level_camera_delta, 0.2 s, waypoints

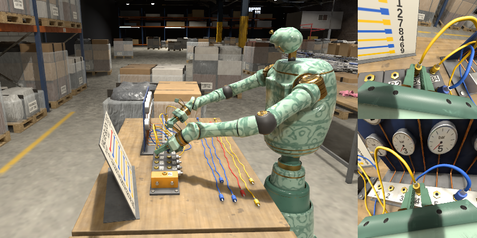R -62 514 1600, -77 56 -32, -38 0 92, 15. L -90 514 1215, -80 55 24, 28 -2 96, 15. Base. Camera 610, 0 28 96, 100 -1 0

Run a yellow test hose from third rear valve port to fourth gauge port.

R500506500500500500485 L499505500500500500485 B500500500
